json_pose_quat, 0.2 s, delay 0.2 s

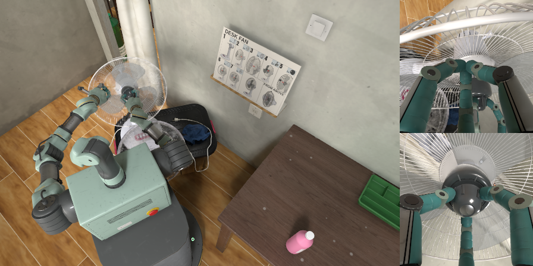R 666 -212 778, 95 -9 -31, 32 14 94, 37, tips 0 -26 146, 24 14 146, -23 14 146. L 728 -101 829, 74 -47 -48, 41 -26 88, 0, tips 0 7 146, 7 -4 146, -6 -4 147. Base. Camera -398 -68 1949, 47 -26 -84, -48 -88 0
{"right": {"position": [0.666, -0.212, 0.778], "rotation": [0.466, 0.551, 0.594, 0.355], "gripper": 0.037, "thumb": [0.000, -0.026, 0.146], "index": [0.024, 0.014, 0.146], "middle": [-0.023, 0.014, 0.146]}, "left": {"position": [0.728, -0.101, 0.829], "rotation": [0.446, 0.756, 0.413, 0.244], "gripper": 0.000, "thumb": [0.000, 0.007, 0.146], "index": [0.007, -0.004, 0.146], "middle": [-0.006, -0.004, 0.147]}, "base": [0.000, 0.000, 0.000]}

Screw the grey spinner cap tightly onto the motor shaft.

{"right": {"position": [0.667, -0.211, 0.780], "rotation": [0.467, 0.551, 0.593, 0.356], "gripper": 0.020, "thumb": [0.000, -0.025, 0.146], "index": [0.023, 0.014, 0.147], "middle": [-0.022, 0.014, 0.146]}, "left": {"position": [0.728, -0.100, 0.829], "thumb": [0.000, 0.003, 0.145], "index": [0.003, -0.002, 0.144], "middle": [0.000, -0.002, 0.145]}}
